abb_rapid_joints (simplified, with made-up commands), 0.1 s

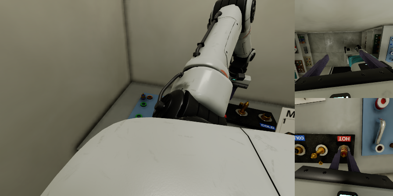R joints 32 124 -147 66 20 56 158, -218 -703 951, 0 0 -100, 94 -34 0, 25. L joints 165 31 -119 82 -31 115 -133, 316 198 1378, 0 0 -100, 0 -100 0, 128. Torso joints 406. Base. Head -79 37. Camera 86 -86 1390, 15 -79 -60, -98 -18 0
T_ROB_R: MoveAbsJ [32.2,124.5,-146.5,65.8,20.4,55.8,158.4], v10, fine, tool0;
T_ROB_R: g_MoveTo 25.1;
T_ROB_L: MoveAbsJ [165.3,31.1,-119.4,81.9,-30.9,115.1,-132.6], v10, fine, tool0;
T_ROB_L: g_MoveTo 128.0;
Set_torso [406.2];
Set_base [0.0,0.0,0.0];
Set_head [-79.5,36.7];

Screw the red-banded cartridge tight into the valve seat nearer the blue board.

T_ROB_R: MoveAbsJ [32.2,124.5,-146.5,66.0,20.3,55.7,158.3], v10, fine, tool0;
T_ROB_R: g_MoveTo 40.1;
